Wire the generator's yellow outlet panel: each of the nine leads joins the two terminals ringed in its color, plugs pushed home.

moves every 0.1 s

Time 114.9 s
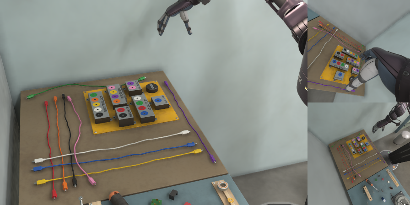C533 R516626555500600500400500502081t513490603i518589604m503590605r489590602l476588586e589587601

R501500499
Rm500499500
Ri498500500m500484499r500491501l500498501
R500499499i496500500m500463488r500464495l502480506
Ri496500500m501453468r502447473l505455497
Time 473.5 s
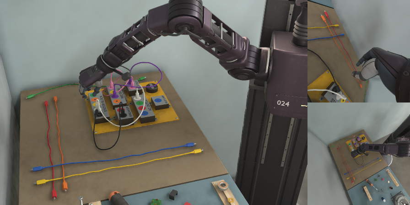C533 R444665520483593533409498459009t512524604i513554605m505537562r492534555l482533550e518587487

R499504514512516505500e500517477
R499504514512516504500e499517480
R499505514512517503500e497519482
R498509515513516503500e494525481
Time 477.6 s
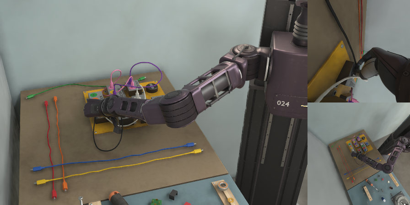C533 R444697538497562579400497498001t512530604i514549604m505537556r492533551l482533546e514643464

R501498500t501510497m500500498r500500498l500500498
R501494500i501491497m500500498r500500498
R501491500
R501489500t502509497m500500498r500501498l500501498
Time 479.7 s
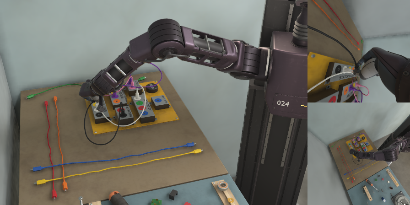C533 R444683539517580557405498532002t512529604i513549605m505538552r491535547l482535542e506602490

R501485503489517505500
R501484502489517506500
R502484502489516507500
R502484502489516507500
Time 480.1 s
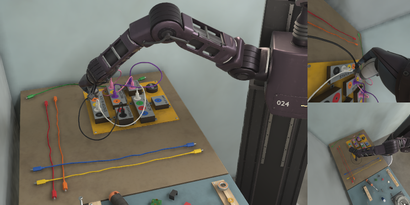C533 R444678539523589539415498553002t512529604i513549605m505538552r491535547l482535542e507595499

R502484502490516507500
R502484501490517508500
R502484501491517509500
R502484501492517509500
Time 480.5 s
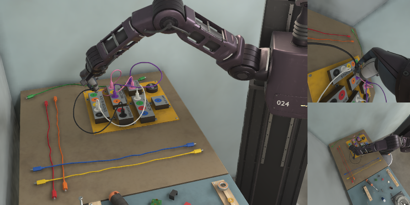C533 R445671539519596519431499573002t512529604i513549605m505538552r491535547l482535542e509590504

R503485501492516509500
R503486501492516510500t500509497r500501500
R504487502493517511500
R504487501494517511500
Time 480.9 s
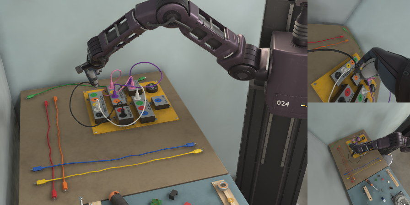C533 R445666539509599506449499586002t511530604i513549605m505538552r491536547l482535542e511587504

R504487501494516511500
R504488501495516511500
R504488501495516512500
R504490500496517512500
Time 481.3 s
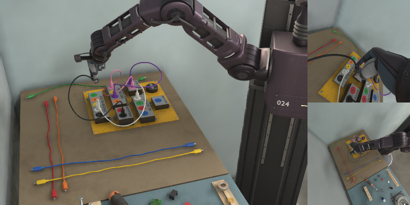C533 R446662540494600498469500595001t510530604i513549605m505538552r491536547l482535542e514585502

R505493500497517512500t503508498
R504500500498517512500
R504507499498516512500
R503514499499516513500t502510497
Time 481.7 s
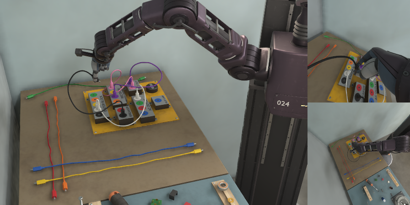C533 R446661540477597498491500600002t511529604i513549605m505538552r491536547l482535542e515586496

R504520499500516513500
R504522499500517513500
R504523499501517512500
R503523499502517512500
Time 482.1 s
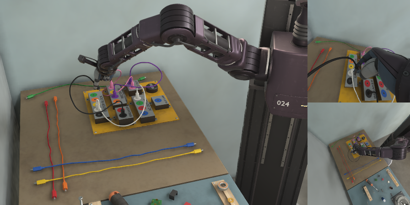C533 R447668539463593504511500599002t511529604i513549605m505538552r491536547l482535542e513594486

R503524499503516512500
R503523498503516512500
R503522499503516512500
R503521499504515511500
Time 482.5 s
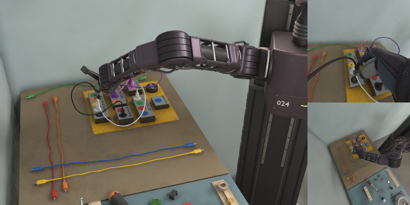C533 R447678539449584519535500594002t511529604i513549605m505538552r491536547l482535542e510608477

R503520499504514510500
R502514499503510507500
R502509499502507504500
R502504500501503502500
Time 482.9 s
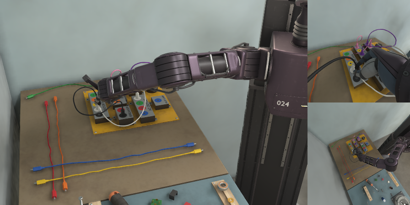C533 R447684539445577530548500588002t511529604i513549605m505538552r491536547l482535542e510619472

hold
R501499500
hold
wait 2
R501498500500499500500
